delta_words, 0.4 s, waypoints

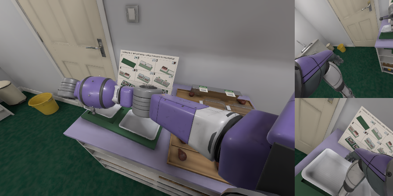R -258 426 405, 0 100 0, 39 0 92, 96, tips 15 -19 119, 21 110 122, 4 110 123, -13 114 118. L -531 170 -141, 0 100 0, 57 0 -82, 96, tips 15 12 123, 21 -106 124, 4 -106 125, -13 -107 122. Base. Head -34 42. Camera 1284, 0 67 74, 100 0 0

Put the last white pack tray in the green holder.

R down 33 away 1 tipaway 0t500504501i499494502m500497501r500500500 L right 0 B500500500 E501500
